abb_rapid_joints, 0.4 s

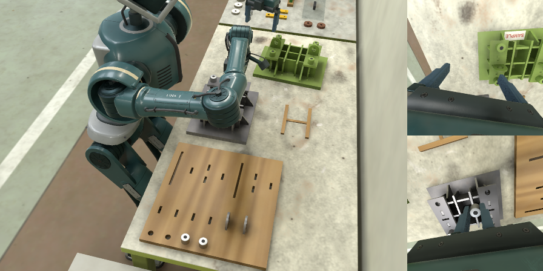R joints 101 10 -85 105 -78 94 96, 343 36 995, 0 -1 -100, 0 -100 1, 22. L joints 0 115 2 108 -66 84 -94, 360 440 1019, -1 1 -100, 93 -36 -1, 110. Torso joints 345. Base. Camera 500 -1037 1875, -17 68 -71, 97 25 0
T_ROB_R: MoveAbsJ [101.0,9.9,-85.3,104.8,-77.8,93.9,95.8], vmax, fine, tool0;
T_ROB_R: g_MoveTo 22.4;
T_ROB_L: MoveAbsJ [0.1,114.8,1.7,108.3,-66.2,84.5,-93.7], vmax, fine, tool0;
T_ROB_L: g_MoveTo 110.0;
Set_torso [345.0];
Set_base [0.0,0.0,0.0];

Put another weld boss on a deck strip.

T_ROB_R: MoveAbsJ [100.5,-7.2,-87.1,84.3,-80.0,92.6,92.1], vmax, fine, tool0;
T_ROB_R: g_MoveTo 0.4;
Set_base [-0.1,0.0,0.0];
